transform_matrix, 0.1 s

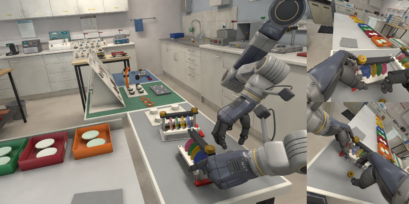R 371 -54 918, 1 0 -100, 99 -11 0, 40, tips 15 19 124, 24 74 126, 6 74 125, -10 40 66, -22 39 59. L 476 -4 897, 1 -76 -65, -100 0 -1, 61, tips 16 4 125, 16 -98 126, 6 -45 63, -11 -43 56, -22 -42 51. Base. Camera 712 428 1274, -21 -91 -35, -96 25 -8
right matrix: 0.108 0.994 0.005 0.371 0.994 -0.108 0.004 -0.054 0.005 0.004 -1.000 0.918; gripper: 0.040; thumb: 0.015 0.019 0.124; index: 0.024 0.074 0.126; middle: 0.006 0.074 0.125; ring: -0.010 0.040 0.066; little: -0.022 0.039 0.059
left matrix: -0.007 -1.000 0.011 0.476 -0.646 -0.003 -0.763 -0.004 0.763 -0.012 -0.646 0.897; gripper: 0.061; thumb: 0.016 0.004 0.125; index: 0.016 -0.098 0.126; middle: 0.006 -0.045 0.063; ring: -0.011 -0.043 0.056; little: -0.022 -0.042 0.051
base: 0.000 0.000 0.000

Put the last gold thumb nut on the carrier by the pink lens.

right matrix: 0.099 0.995 -0.004 0.370 0.995 -0.099 0.004 -0.055 0.003 -0.004 -1.000 0.909; index: 0.023 0.075 0.125; middle: 0.006 0.074 0.126; little: -0.021 0.039 0.059
left matrix: 0.002 -1.000 0.008 0.474 -0.645 -0.008 -0.764 -0.006 0.764 -0.003 -0.645 0.896; gripper: 0.046; thumb: 0.021 -0.029 0.125; index: 0.016 -0.061 0.127; little: -0.022 -0.042 0.050
